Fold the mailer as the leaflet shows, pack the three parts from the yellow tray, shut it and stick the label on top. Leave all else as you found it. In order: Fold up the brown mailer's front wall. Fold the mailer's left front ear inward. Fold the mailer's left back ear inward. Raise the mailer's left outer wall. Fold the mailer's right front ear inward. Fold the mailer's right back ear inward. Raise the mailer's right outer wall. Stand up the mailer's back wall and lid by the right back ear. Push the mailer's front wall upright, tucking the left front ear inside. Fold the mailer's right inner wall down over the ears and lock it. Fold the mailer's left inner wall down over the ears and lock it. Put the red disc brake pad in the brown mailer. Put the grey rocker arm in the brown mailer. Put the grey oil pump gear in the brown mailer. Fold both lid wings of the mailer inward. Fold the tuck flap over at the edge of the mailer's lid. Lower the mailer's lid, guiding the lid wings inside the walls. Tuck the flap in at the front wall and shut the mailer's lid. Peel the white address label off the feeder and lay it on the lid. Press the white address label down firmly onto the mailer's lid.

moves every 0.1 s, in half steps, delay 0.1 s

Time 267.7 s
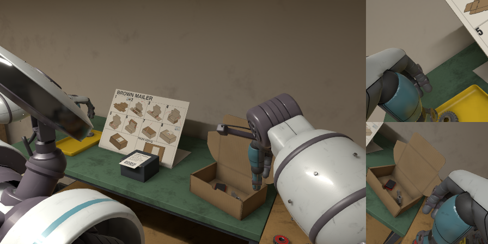C519 R552592419505599513536486592036t521530653i530586655m506586655e568581282 L382628619518595527448532421035t521470654i530414655m506416654e296598490

Lt500537498i493465497m502526449
Lt500528496i494474495m502511458
Lm501502480
Lt500506498m501501493
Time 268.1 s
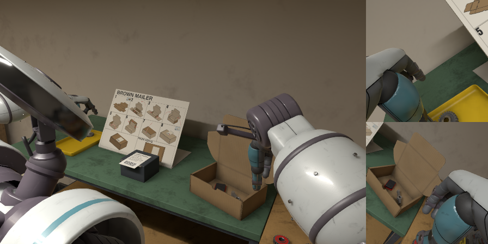C519 R552592419505599513536486592036t521530653i530586655m506586655e568581282 L382628619518595527448532421078t521508653i523374654m508446602e296598490

Lm500501495
hold
hold
hold
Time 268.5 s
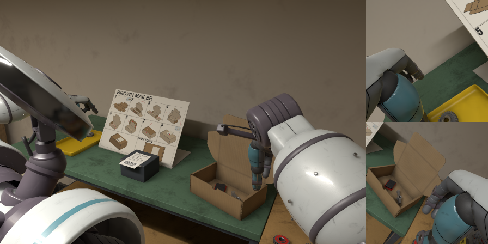C519 R552592419505599513536486592036t521530653i530586655m506586655e568581282 L382628619518595527448532421084t521514652i521373653m508446593e296598490

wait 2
L499506498498498501500t500492502i500503501
L497510497495498504500t500488502i500506501
L497512497491498505500t500486501i500509501
L497512497491498505500t500488500i500509500
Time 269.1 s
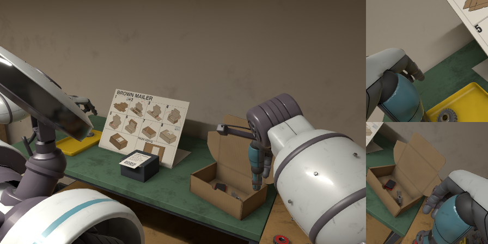C519 R552592419505599513536486592036t521530653i530586655m506586655e568581282 L381630619516596525449530419072t521504653i522378655m508446593e296598490

L500514497493498503500t500490500i500509500
L499514496494498505500t500490500i500510500
L497512497492498506500t501491496i500510499
L497512497491498505500t501490490i500510493
